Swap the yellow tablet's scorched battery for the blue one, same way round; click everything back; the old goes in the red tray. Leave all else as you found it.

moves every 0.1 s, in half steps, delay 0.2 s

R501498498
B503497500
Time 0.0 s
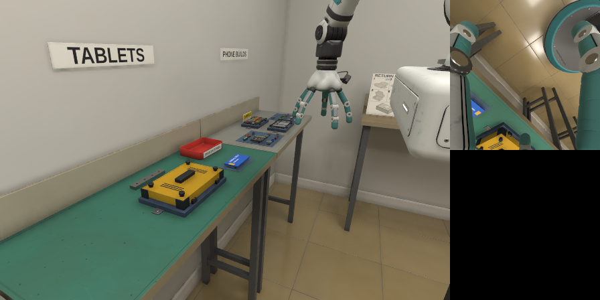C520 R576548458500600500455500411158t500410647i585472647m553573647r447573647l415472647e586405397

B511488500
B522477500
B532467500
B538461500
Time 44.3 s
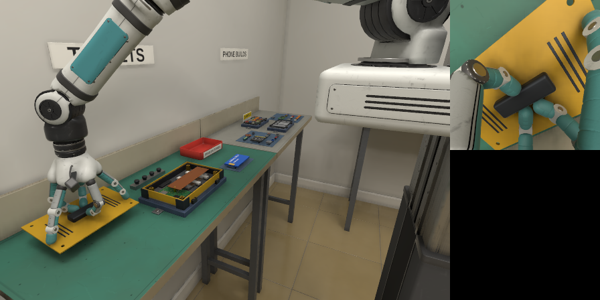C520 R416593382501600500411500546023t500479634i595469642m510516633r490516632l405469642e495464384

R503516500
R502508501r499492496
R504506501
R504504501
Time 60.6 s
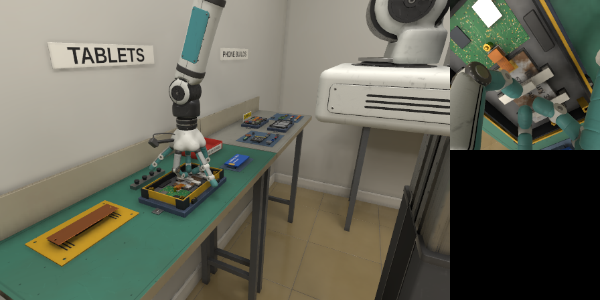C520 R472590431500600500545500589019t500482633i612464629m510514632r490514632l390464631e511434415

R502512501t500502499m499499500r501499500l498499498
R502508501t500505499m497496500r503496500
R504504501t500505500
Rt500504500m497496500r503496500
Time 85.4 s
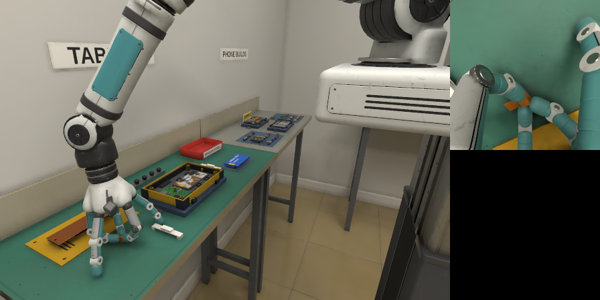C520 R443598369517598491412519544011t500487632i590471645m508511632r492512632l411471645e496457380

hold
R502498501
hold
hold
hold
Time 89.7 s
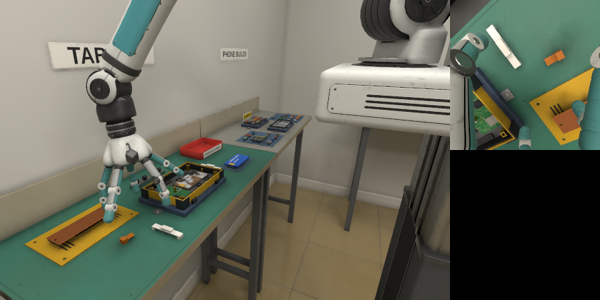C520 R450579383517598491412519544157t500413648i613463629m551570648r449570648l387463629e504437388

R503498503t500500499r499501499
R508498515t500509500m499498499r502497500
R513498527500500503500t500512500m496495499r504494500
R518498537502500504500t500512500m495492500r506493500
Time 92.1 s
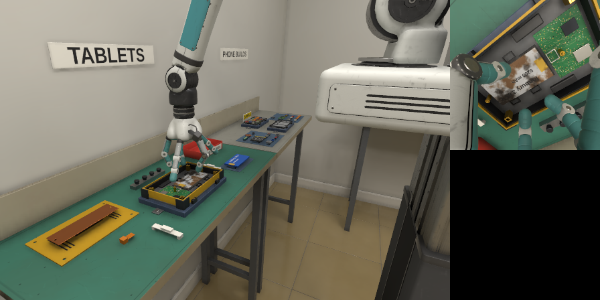C520 R471580433501600499411501545053t500463645i611464631m519527645r481527645l389464631e515427414

R503502505i502500498l498499497
Ri502500498l498499497
Ri502499498
R503500500i502499498l498499498
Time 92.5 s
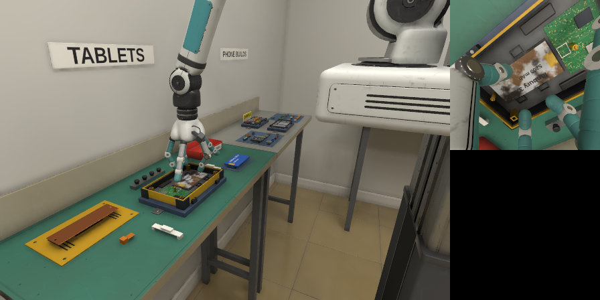C520 R472581435500600500411500545059t500462646i608465633m522530646r478530646l391465633e515428416

R503512500l498499498
R503526500i504499496
R503532500
R503530500
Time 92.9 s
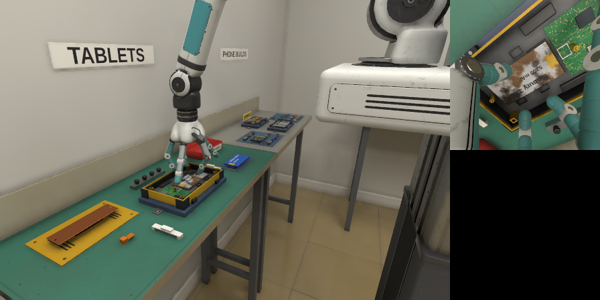C520 R472584434500600500411500545060t500462646i608465634m522530646r478531646l393465634e514430416

R503524500
R502516501
hold
Ri504499497
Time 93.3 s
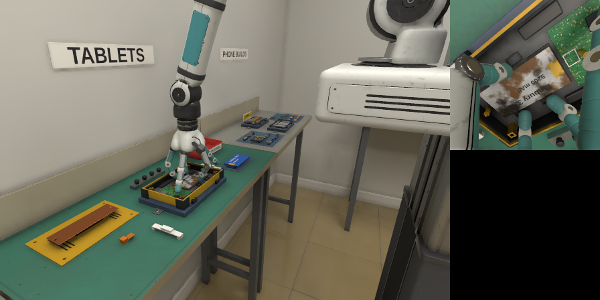C520 R472589434500600500411500545059t500462646i608465634m522530646r478530646l393465634e512434417

Rt500503501i505498495m498498501r501498501l494498495
Rt500504501m498497501r502497501
Rt500505500m497497500r503497500
Rt500500499m497496500r503496500
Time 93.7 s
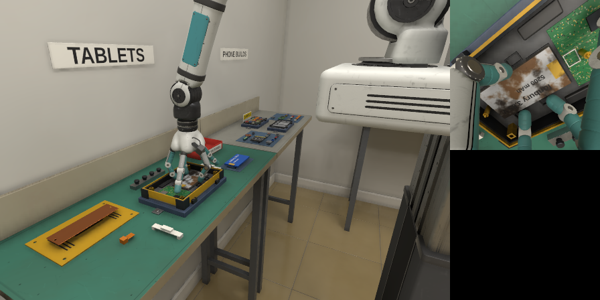C520 R472589434500600500411500545056t500463647i612464630m521529647r479529647l390464632e512434417

Rt500500499m499500500r503496500
Rt500508498i499500501m497496499r502497499l499500499
R504502501t500509498i497501503m496496498r502497498l501500501
Ri496502504l502501502
R502502501t500507498i494502505
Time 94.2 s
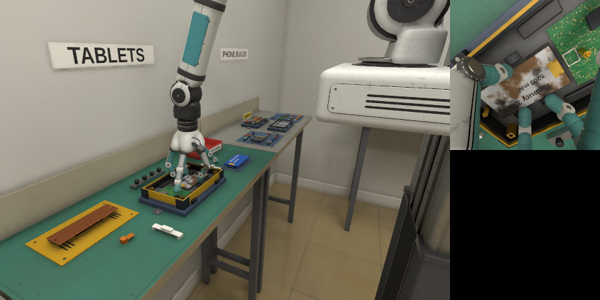C520 R472589435500600500411500545050t500467646i611464631m519527646r481527646l390464632e512434417

Ri494502505m498496499r502496499l502501502
R502502501t500506498i494502505m497496498r503495498l503501502
Rt500507498i494502504m497495498l503501503
R502500501t500508497m496494498r504494498l503501502
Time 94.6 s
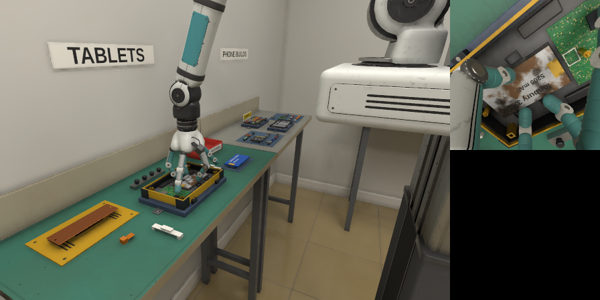C520 R472589435501600500411501545048t500468646i604466637m518526646r482526646l393465635e512434417

Rt500509497i496501503l505501504
Rt500510496i496501503m496493497r504493497
Rt500511496i495502503r504492497l505501503
Ri497501502m495492497l501501501
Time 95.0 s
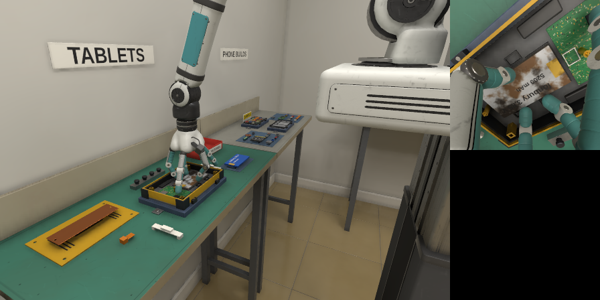C520 R472589435501600500411501545048t500468646i600468640m518526646r482526646l397466637e512434417

Rt500512495i497501502m495491496r505491496l501501501
Rt500513495i496501502l503501502
Rt500514494i497501502m495490496r506490495l501500501
Ri497501501l501500500
Ri497501501l501500501
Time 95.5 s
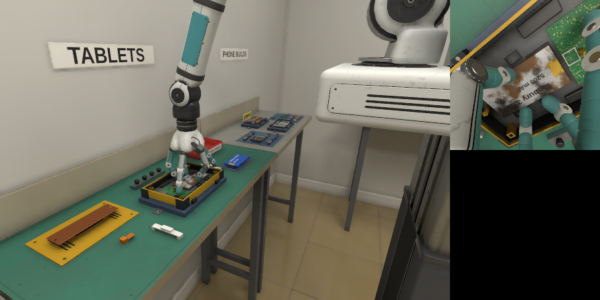C520 R472589435501600500411501545047t500468646i593470643m517526646r483526646l400468640e512434417

hold
Ri497501501r505490496l503501502
Rl501500500
hold
Rl501501500
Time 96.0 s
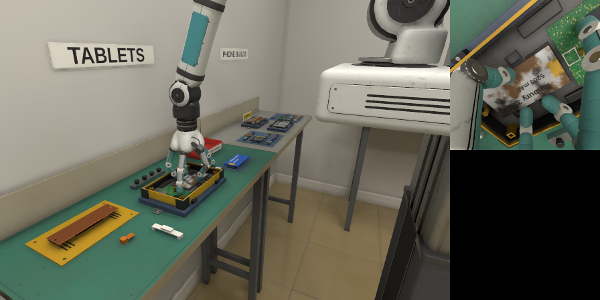C520 R472589435501600500411501545047t500468646i589471645m517526646r483526646l403468642e512434417

R502500501500500500500l504502502
R499500502497500495500l505502503
R499500502495500490500l505502503
R500498503495502490500
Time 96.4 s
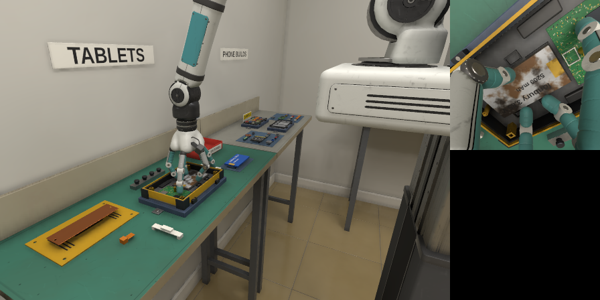C520 R471589435502600499411502545047t500468646i589471645m517526645r484526646l406470643e511435417

R500498503495500490500
R500498503493500489500
R502496501495500490500
R503496500
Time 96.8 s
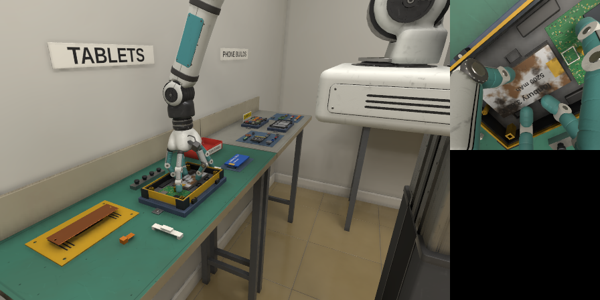C520 R471589435510599494412512545046t500467646i589471645m517526645r484526645l409471645e510437418

R506492500
R506488500
R506484500502500504500
R506478500503500508500
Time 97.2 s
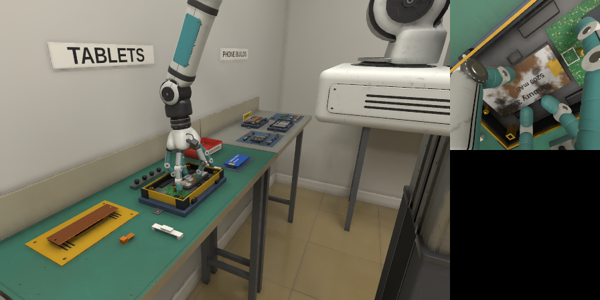C520 R472588435511599494412513545046t500467646i589471645m516526645r484526645l409471645e511437418

R506474500505500510500
R504470498507500511500
R504476498505500510500
R503486500
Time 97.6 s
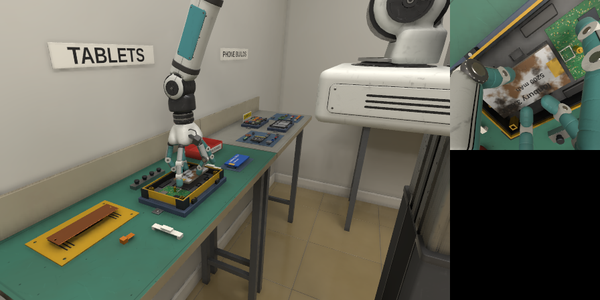C520 R472582434504600498411504545046t500467646i589471645m516526645r484526645l409471645e514431416

hold
hold
hold
R503486505
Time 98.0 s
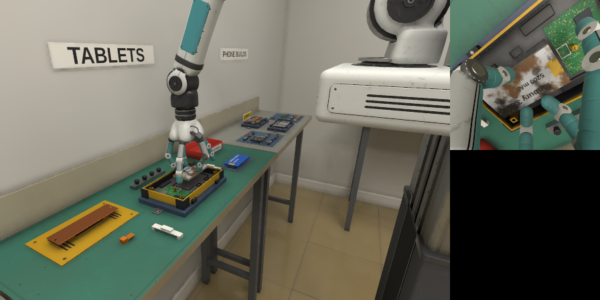C520 R472582434503600499411503545046t500467646i589471645m516526645r484526645l409471645e515429416

R504474517
R502474547
R500482577500502500500
R499490599
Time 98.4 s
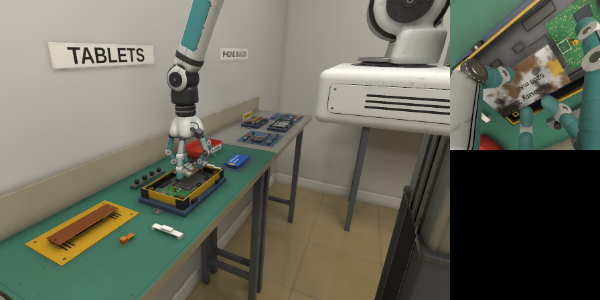C520 R472578439503600499411503545046t500467646i589471645m516526645r484526645l409471645e517427418

R500496608500504503500
R501498609
R500498608502502501500
R500498608502502501500
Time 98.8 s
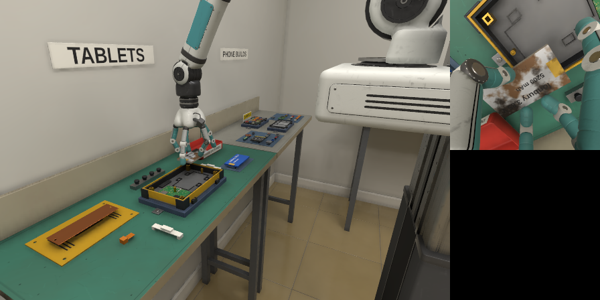C520 R472577461502600498412503547046t500467646i589471645m516526645r484526645l409471645e520431429

R500498608502504501500
R500496608
R501498606503502503500
R501500603503502503500
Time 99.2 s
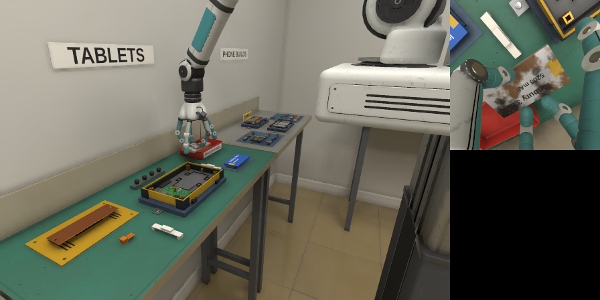C520 R471577484502600498413502549046t500467646i589471645m516526645r484526645l409471645e523439439

R500500595502504501500
R501504569
R502506541502502501500
R501504517
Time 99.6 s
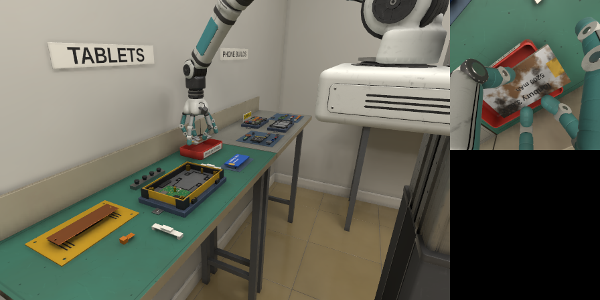C520 R471578505500600499414501551046t500467646i589471645m516526645r484526645l409471645e525449448

hold
hold
hold
R501498498502500501500
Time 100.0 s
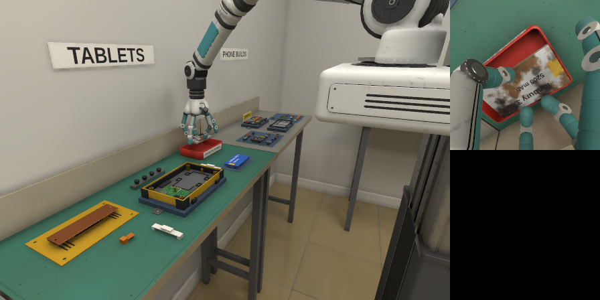C520 R471578506500600499414500551046t500467646i589471645m516526645r484526645l409471645e525451449

hold
R502498504t500513495m496492497r503492497l501500500
R507500514t500512495m497493497
R512512523t500511496r502493497l501500500
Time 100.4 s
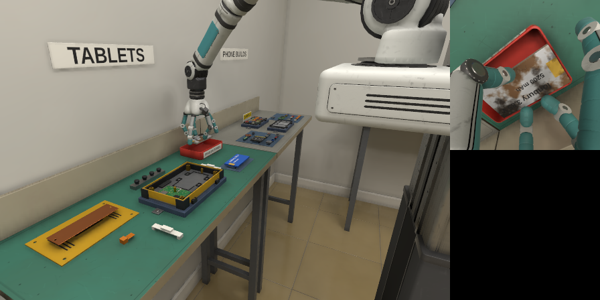C520 R471579507500600500414500551046t500468646i589471645m516526645r484526645l409471645e525451449

R512530529t500510496m498494497l501500500
R509542523500498500500m498494498r502494498
R507548511
R503542503t500509497
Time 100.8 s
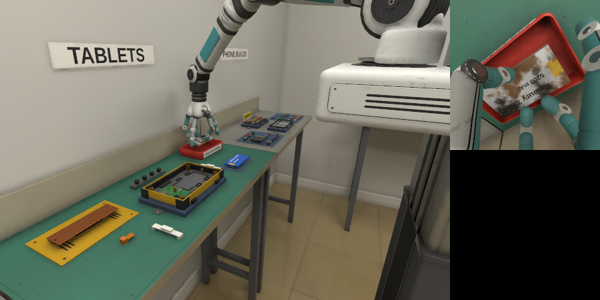C520 R473586513500600500414500551046t500468646i589471645m516526645r484526646l411471645e526458452

R501532498
R503524497
R501516498r501494498
R501510498
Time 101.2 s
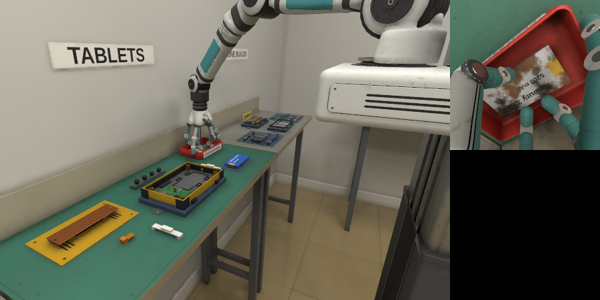C520 R473592513500600500414500551046t500467646i594470642m516526646r484526646l406470643e525465453

hold
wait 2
R501498498
hold
hold
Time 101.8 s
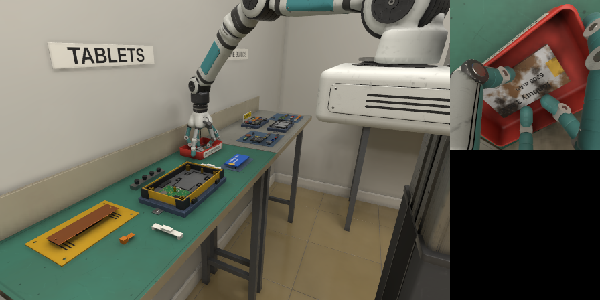C520 R473593513500600500414500550046t500467647i594471642m516525645r484525645l406470642e525465453

hold
R501498498
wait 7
Ri497500502m499495498r501495498l504500502
Rt500507497i500499500m500497499r500497499l500499500
Rt500501499i506497497m503501500r497501500l491496495
Rt500497500i511495493m505504501r495504501l490496494
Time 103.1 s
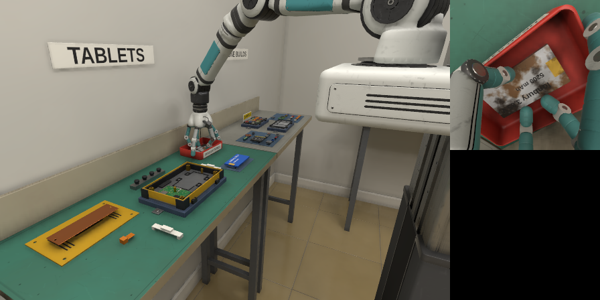C520 R473593513500600500414500550046t500467647i595470642m516525645r484525645l406470642e525465453

Rt500496500i512495491m506505501r494505501l485495489
Rt500496501i512496490l489496491
R501496498i509497493m503504501l492497493
R501488498t500499500r499501500
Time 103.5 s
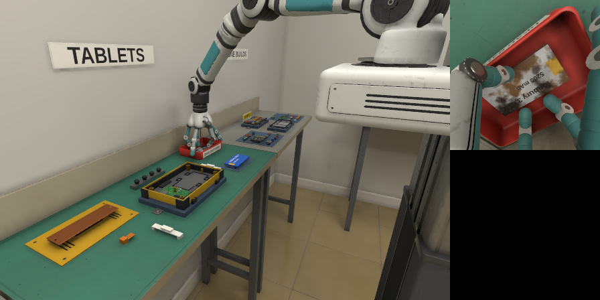C520 R473593513500600500414500551055t500464646i606466635m521528646r479529646l393465634e525465453

R501476498t500498500m502503501r499501500
R503458497t500495500m503504500r498504500
R509448492t500492500m504505500r496506500
R529456475500498500500t500492500m504506499r495507500
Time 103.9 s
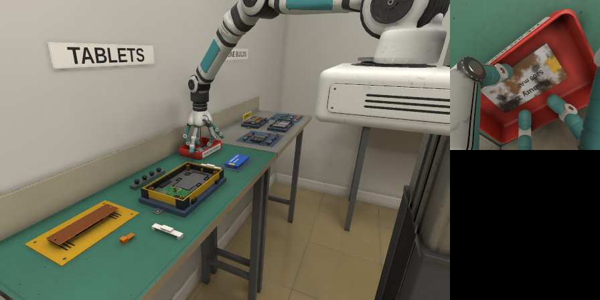C520 R473590513500600500414500551060t500462647i613463629m523532647r478530646l388463630e525461452

R553474456500496500500m503504500
R570488439500492500500t500497500
R580496431500488500500
R584500427500484500500
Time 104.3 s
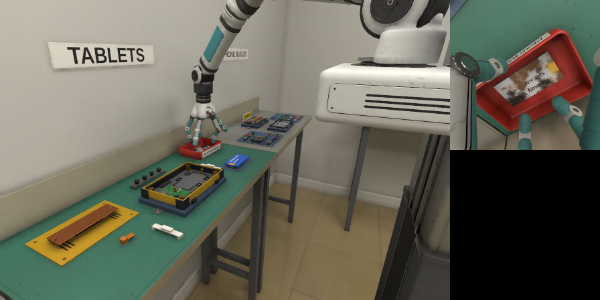C520 R481582506499600500413499549076t500454647i613463629m527537647r473537646l388463629e529446450

R585500428498484499500
R581500430498486499500
R576500436498486499500
R559498450498488499500
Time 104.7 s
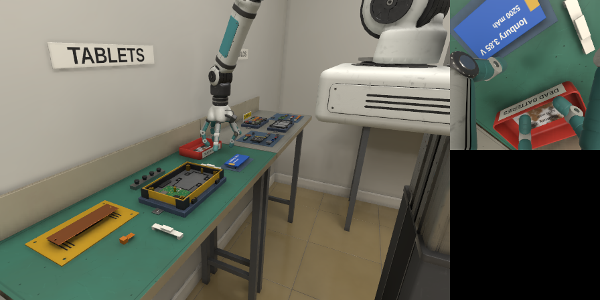C520 R498582491499600500408499539078t500453647i613463629m528538647r472538646l388463629e535433446

R539498467500492500500
R520500483
hold
hold
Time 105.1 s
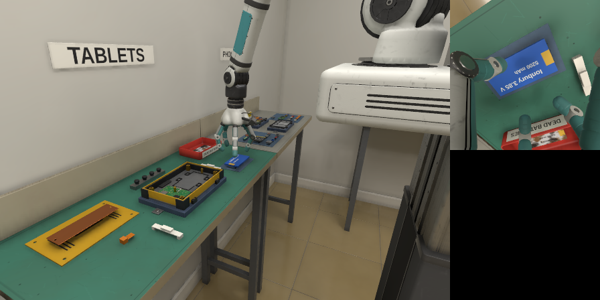C520 R509582481499600500405499532078t500453647i613463629m528538647r472538646l388463629e538429445

hold
hold
R501498498
hold
R500498497
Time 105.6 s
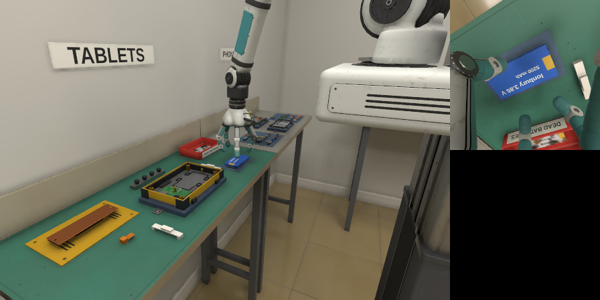C520 R509582481499600500405499532078t500453647i613463629m528538647r472538646l388463629e538429445

hold
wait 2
R503508500
R504520501
R506532502501498498500
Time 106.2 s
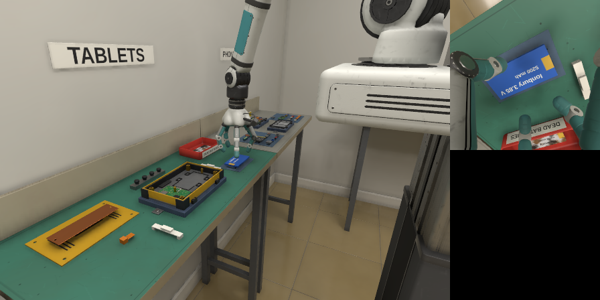C520 R509584481500600500405500532078t500453647i613463629m528538647r472538646l388463629e537429445

R503538503
R503536500
R503526500
R503518500
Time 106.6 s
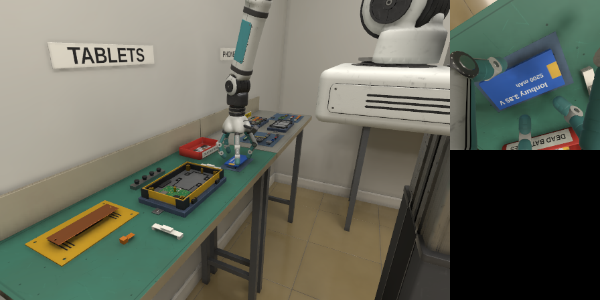C520 R510591481500600500405500531078t500453647i613463629m528538647r472538646l388463629e535435448

R503512497t500502500m498498500r501499500
R501508498t500505500m497496500r503496500
Rt500505500m497496500
R501502498t500505500m500499500r503496500
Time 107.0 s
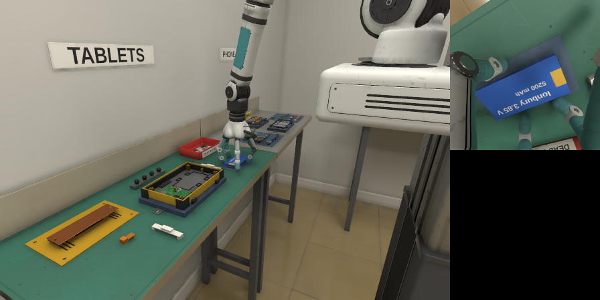C520 R510594481500600501405500531072t500456647i613463629m526536647r474536646l388463629e534438449

Rt500505500m501501500r503496500
Rt500505500r503496500
Rt500505500r503496500
Rt500499500r503496500
